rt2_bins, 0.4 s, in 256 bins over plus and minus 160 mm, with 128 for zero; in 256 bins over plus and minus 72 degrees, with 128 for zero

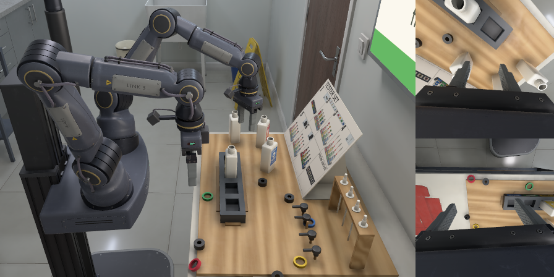R 320 -310 311, 0 0 -100, 0 100 0, 110. L 537 86 198, 0 0 -100, -44 90 0, 54. Base. Camera 292 -1119 907, 7 84 -53, 100 -9 0

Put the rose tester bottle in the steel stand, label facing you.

0 128 128 128 128 128 128 0 168 182 117 127 128 163 129 128 128 128
